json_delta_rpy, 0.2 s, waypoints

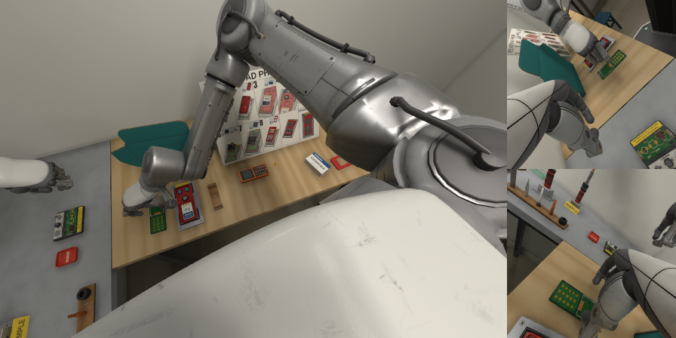R 427 157 856, 2 2 -100, 19 98 3, 31, tips 14 18 123, 16 83 124, 7 47 80, -10 43 71. L 562 340 957, 29 18 -94, 16 96 24, 2, tips 17 -37 122, 19 -64 124, 7 -47 81, -11 -43 71. Base. Head -29 60. Camera 114 -29 1442, 43 -24 -87, -48 -87 0

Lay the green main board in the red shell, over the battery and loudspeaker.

{"right": {"position": {"x": -2.4, "y": 5.6, "z": -8.8}, "rotation": {"roll": -1.0, "pitch": 0.9, "yaw": -0.5}, "thumb": {"thumb_x": -0.2, "thumb_y": -0.1, "thumb_z": 0.0}, "index": {"index_x": -0.7, "index_y": 0.1, "index_z": -0.1}, "middle": {"middle_x": -0.3, "middle_y": 0.0, "middle_z": -0.7}, "ring": {"ring_x": 0.0, "ring_y": 0.0, "ring_z": 0.1}}, "left": {"position": {"x": 0.0, "y": -0.4, "z": 0.1}, "rotation": {"roll": 0.1, "pitch": 0.0, "yaw": 0.0}, "thumb": {"thumb_x": 0.5, "thumb_y": -0.8, "thumb_z": 0.0}, "index": {"index_x": 0.0, "index_y": 0.1, "index_z": -0.1}, "middle": {"middle_x": 0.0, "middle_y": -0.1, "middle_z": 0.2}, "ring": {"ring_x": 0.0, "ring_y": 0.0, "ring_z": -0.4}}}
